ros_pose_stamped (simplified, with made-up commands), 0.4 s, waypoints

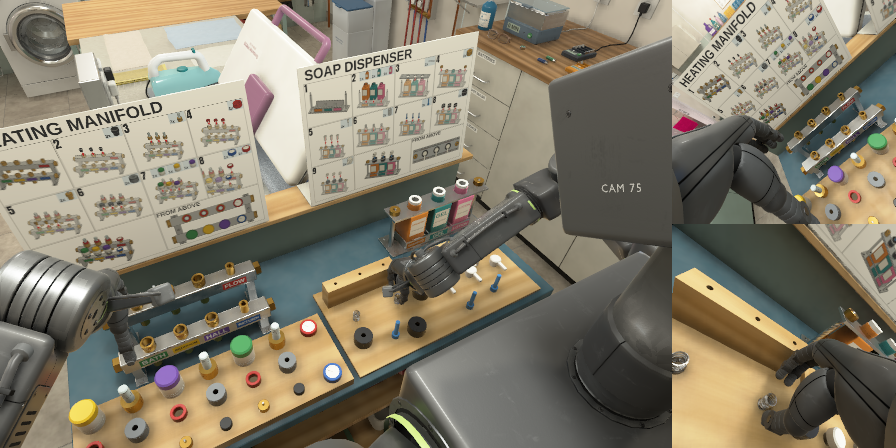R 460 -133 50, 0 0 -100, 97 -26 0, 37, tips 13 15 105, 20 64 106, 6 64 105, -8 34 55, -18 33 50. L 401 348 332, 0 0 -100, -100 0 0, 81, tips 13 10 103, 18 -89 104, 3 -90 105, -11 -90 102, -24 -88 86. Base. Camera 17 250 794, 64 -33 -69, -45 -89 1
right_pose: {position: {x: 0.4598, y: -0.1329, z: 0.0498}, orientation: {x: 0.794, y: 0.608, z: 0.002, w: 0.001}}
right_gripper: {position: 0.0365}
right_thumb: {thumb_x: 0.0125, thumb_y: 0.0148, thumb_z: 0.1046}
right_index: {index_x: 0.0199, index_y: 0.0640, index_z: 0.1058}
right_middle: {middle_x: 0.0057, middle_y: 0.0639, middle_z: 0.1048}
right_ring: {ring_x: -0.0080, ring_y: 0.0339, ring_z: 0.0550}
right_little: {little_x: -0.0180, little_y: 0.0329, little_z: 0.0496}
left_pose: {position: {x: 0.4005, y: 0.3478, z: 0.3320}, orientation: {x: 0.707, y: -0.707, z: 0.000, w: 0.001}}
left_gripper: {position: 0.0806}
left_thumb: {thumb_x: 0.0126, thumb_y: 0.0104, thumb_z: 0.1033}
left_index: {index_x: 0.0177, index_y: -0.0890, index_z: 0.1043}
left_middle: {middle_x: 0.0033, middle_y: -0.0895, middle_z: 0.1052}
left_ring: {ring_x: -0.0105, ring_y: -0.0901, ring_z: 0.1021}
left_little: {little_x: -0.0236, little_y: -0.0879, little_z: 0.0857}
base: {forward: 0.0000, left: 0.0000, turn_left: 0.000}

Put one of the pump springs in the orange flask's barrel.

right_pose: {position: {x: 0.4589, y: -0.1351, z: 0.0336}, orientation: {x: 0.794, y: 0.608, z: 0.002, w: 0.001}}
right_gripper: {position: 0.0108}
right_thumb: {thumb_x: 0.0126, thumb_y: 0.0285, thumb_z: 0.1046}
right_index: {index_x: 0.0199, index_y: 0.0505, index_z: 0.1058}
right_middle: {middle_x: 0.0057, middle_y: 0.0501, middle_z: 0.1054}
right_ring: {ring_x: -0.0080, ring_y: 0.0338, ring_z: 0.0544}
right_little: {little_x: -0.0178, little_y: 0.0329, little_z: 0.0497}
left_pose: {position: {x: 0.4007, y: 0.3478, z: 0.3319}, orientation: {x: 0.707, y: -0.707, z: 0.000, w: 0.001}}
base: {forward: -0.0002, left: 0.0001, turn_left: -0.001}
